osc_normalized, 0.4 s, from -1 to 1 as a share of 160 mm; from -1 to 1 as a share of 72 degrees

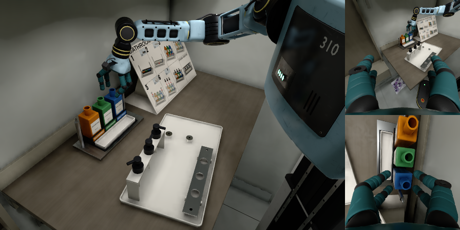R 516 -410 1030, 28 8 -96, 87 -44 22, 45, tips 19 -31 131, 19 30 131, -19 30 131, -19 -30 131. L 326 283 1238, 37 -85 -37, -93 -37 -8, 112, tips 19 66 131, 19 -66 131, -19 -66 131, -19 66 131. Base. Camera 374 332 1506, -9 -77 -63, -100 7 5

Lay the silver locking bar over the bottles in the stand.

[-0.156, 0.517, 0.061, -0.226, -0.221, 0.275, 0.09, 0.000, -0.001, -0.006, 0.000, 0.000, 0.000, 0.000, 0.000, 0.000, 0.000, 0.000, 0.000, -0.001, 0.004, -0.001, 0.000, 0.000, 0.000, -1.00, 0.000, 0.000, 0.000, 0.000, 0.000, 0.000, 0.000, 0.000, 0.000, 0.000, 0.000, 0.000, 0.000, 0.000, 0.000]
